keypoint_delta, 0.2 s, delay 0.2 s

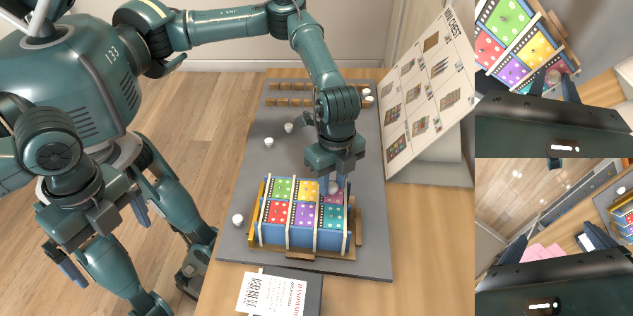R -236 449 312, 0 100 0, 60 0 80, 110. L 132 602 536, 0 100 0, 90 0 43, 31. Base. Camera 706, -8 68 73, 99 11 0

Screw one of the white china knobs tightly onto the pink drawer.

R500500500 L500499500486500518513500483 B500500500
